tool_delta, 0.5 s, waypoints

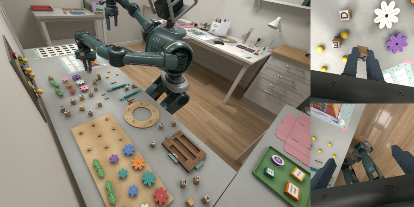R -277 316 1164, 0 100 1, 22 -1 98, 110. L -384 517 862, -1 100 -1, -100 -1 3, 17. Base. Camera 598, 9 66 74, 99 -13 0

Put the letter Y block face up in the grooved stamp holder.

R500500500500500500500 L613366491500500490493
